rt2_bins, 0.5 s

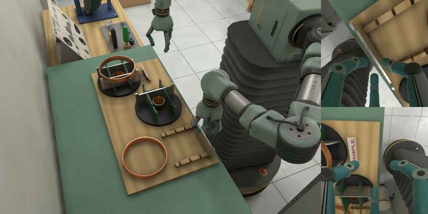R 471 -191 181, 0 0 -100, -95 31 0, 68, tips 0 -42 147, 36 21 147, -36 21 147. L 386 247 96, 0 0 -100, 98 18 0, 31, tips 0 24 147, 20 -12 146, -20 -12 147. Base. Camera 659 772 873, -12 -64 -76, -98 18 1

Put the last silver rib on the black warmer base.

0 128 128 128 128 128 128 132 128 128 128 128 128 128 128 128 128 130 127 109 128 128 128 223 128 121 128 124 131 128 134 132 128 128 128 128
